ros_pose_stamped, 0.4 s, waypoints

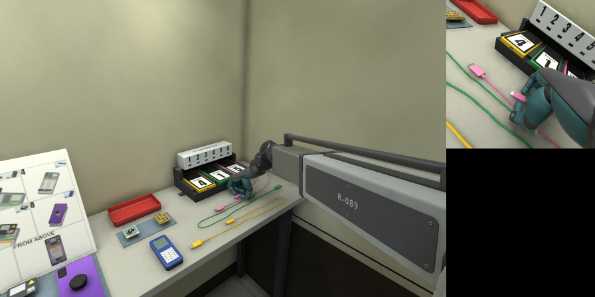R 726 -65 756, -13 15 -98, 89 45 -5, 6, tips 18 29 104, 18 64 104, 6 36 87, -8 31 78, -18 33 70. Base. Camera 54 288 1253, 86 -37 -36, -40 -92 -1
pose: {position: {x: 0.7265, y: -0.0654, z: 0.7557}, orientation: {x: -0.522, y: -0.847, z: -0.029, w: 0.095}}
gripper: {position: 0.0055}
thumb: {thumb_x: 0.0183, thumb_y: 0.0294, thumb_z: 0.1037}
index: {index_x: 0.0182, index_y: 0.0636, index_z: 0.1039}
middle: {middle_x: 0.0064, middle_y: 0.0361, middle_z: 0.0871}
ring: {ring_x: -0.0082, ring_y: 0.0314, ring_z: 0.0784}
little: {little_x: -0.0181, little_y: 0.0326, little_z: 0.0705}
base: {forward: 0.0000, left: 0.0000, turn_left: 0.000}

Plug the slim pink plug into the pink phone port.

pose: {position: {x: 0.7268, y: -0.0670, z: 0.7513}, orientation: {x: -0.522, y: -0.847, z: -0.029, w: 0.096}}
gripper: {position: 0.0000}
thumb: {thumb_x: 0.0176, thumb_y: 0.0322, thumb_z: 0.1042}
index: {index_x: 0.0190, index_y: 0.0581, index_z: 0.1039}
middle: {middle_x: 0.0063, middle_y: 0.0362, middle_z: 0.0873}
ring: {ring_x: -0.0088, ring_y: 0.0315, ring_z: 0.0776}
little: {little_x: -0.0177, little_y: 0.0329, little_z: 0.0707}
base: {forward: 0.0001, left: -0.0001, turn_left: 0.000}
